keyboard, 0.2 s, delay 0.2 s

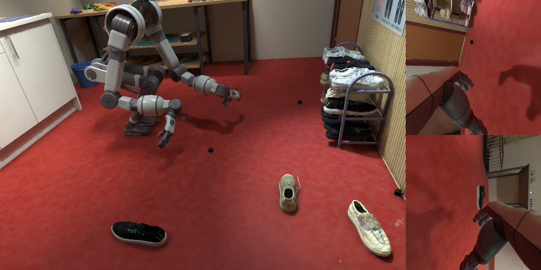R -389 953 1579, -72 67 -17, 23 0 -97, 108, tips 21 -6 153, 30 122 155, 5 122 154. L 120 951 2089, -23 67 70, -95 0 -31, 108, tips 22 6 154, 30 -122 155, 6 -122 154. Base. Camera 1109, -6 51 86, 99 11 0

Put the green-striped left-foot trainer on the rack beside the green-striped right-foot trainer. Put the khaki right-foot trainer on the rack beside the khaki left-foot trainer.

R> x1 L> x1 B 6 -28 -4.0
